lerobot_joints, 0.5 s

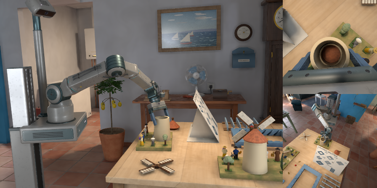R joints -155 -65 -118 96 -90 73 121, 646 58 933, 26 -33 -91, -80 -61 0, 101. Torso joints 593. Base. Camera 479 -1531 1347, 3 99 -15, 100 -4 -4
{"j1.pos": -155.0, "j2.pos": -65.2, "j3.pos": -118.3, "j4.pos": 96.1, "j5.pos": -89.6, "j6.pos": 72.8, "j7.pos": 120.9, "grip.pos": 92, "t1.pos": 592.6, "forward.pos": 0.0, "left.pos": 0.0, "turn_left.pos": 0.0}

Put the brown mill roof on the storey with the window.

{"j1.pos": -154.9, "j2.pos": -64.2, "j3.pos": -117.5, "j4.pos": 96.3, "j5.pos": -88.5, "j6.pos": 73.5, "j7.pos": 120.4, "grip.pos": 100, "t1.pos": 592.6, "forward.pos": 0.0, "left.pos": 0.0, "turn_left.pos": 0.0}
